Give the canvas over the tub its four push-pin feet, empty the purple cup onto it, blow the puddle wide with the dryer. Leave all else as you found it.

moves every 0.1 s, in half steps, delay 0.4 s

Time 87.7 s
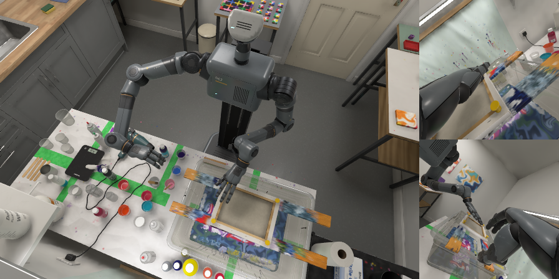C562 R438749347557578473570437467055t517511624i527582625m506583625r484582621e410710446 L526775327483596476541529586028t559397574i533357597m506347601r478355597e607764416

L500550497496498502500e506498499
L501534498
L502518501t501500500
L502508501
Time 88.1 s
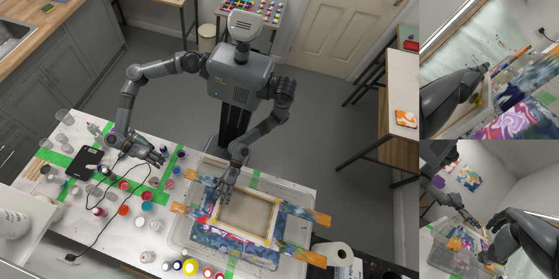C562 R437749347557578473570437467055t517511624i527582625m506583625r484582621e410710446 L523787325485589457530546584028t559397574i533357597m506347601r478356597e602764427

hold
hold
L503512500
L503516500t498500501
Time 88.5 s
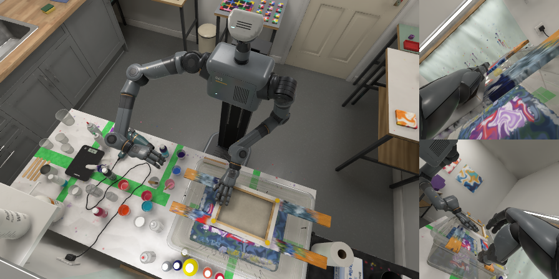C562 R438749347557578473570437467055t517511624i527582625m506583625r484582621e410710446 L523793324485588456529547583028t559397574i533357597m506347601r478356597e602764427

L504518501t497499501
L506518502
L506516502
L505518504
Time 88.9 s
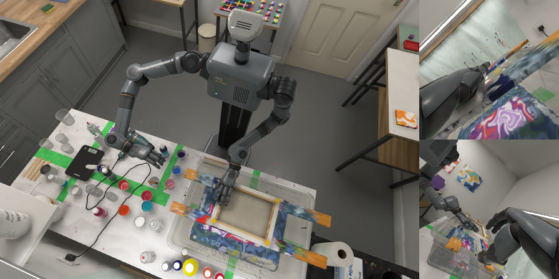C562 R438749347557578473570437467055t517511624i527582625m506583625r484582621e410710446 L523793324485588456530547583029t561398574i533357597m506347601r478356597e602764426

L502518504t500500499
L502520501
L503522500
L504526501
